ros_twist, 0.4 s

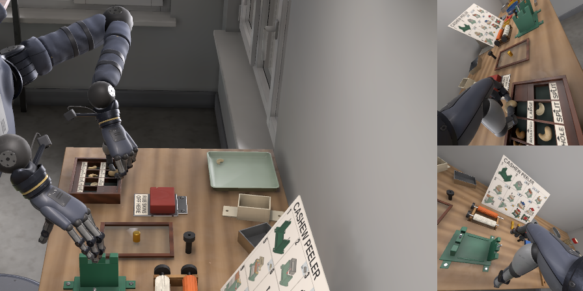R 503 -404 215, 0 0 -100, 100 0 0, 96, tips 15 -12 123, 21 106 124, 4 106 125, -13 107 122, -28 104 102. L 410 98 43, 0 1 -100, -75 67 0, 3, tips 18 -34 106, 19 -58 108, 7 -45 63, -10 -43 56, -22 -41 51. Base. Camera 988 -1451 1121, -17 85 -51, 97 23 6

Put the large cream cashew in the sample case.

right_twist: {linear: {x: 0.000, y: 0.000, z: 0.000}, angular: {x: 0.00, y: 0.00, z: 0.00}}
right_gripper: {position: 0.096}
right_thumb: {thumb_x: 0.000, thumb_y: 0.000, thumb_z: 0.000}
right_index: {index_x: 0.000, index_y: 0.000, index_z: 0.000}
right_middle: {middle_x: 0.000, middle_y: 0.000, middle_z: 0.000}
right_ring: {ring_x: 0.000, ring_y: 0.000, ring_z: 0.000}
right_little: {little_x: 0.000, little_y: 0.000, little_z: 0.000}
left_twist: {linear: {x: -0.011, y: -0.010, z: -0.008}, angular: {x: 0.00, y: 0.00, z: -0.02}}
left_gripper: {position: 0.001}
left_thumb: {thumb_x: 0.000, thumb_y: 0.008, thumb_z: 0.004}
left_index: {index_x: 0.001, index_y: -0.004, index_z: 0.002}
left_middle: {middle_x: 0.000, middle_y: 0.001, middle_z: 0.005}
left_ring: {ring_x: 0.000, ring_y: 0.002, ring_z: 0.003}
left_little: {little_x: 0.000, little_y: 0.000, little_z: 0.000}
cmd_vel: {linear: {x: 0.000, y: 0.000}, angular: {z: 0.000}}
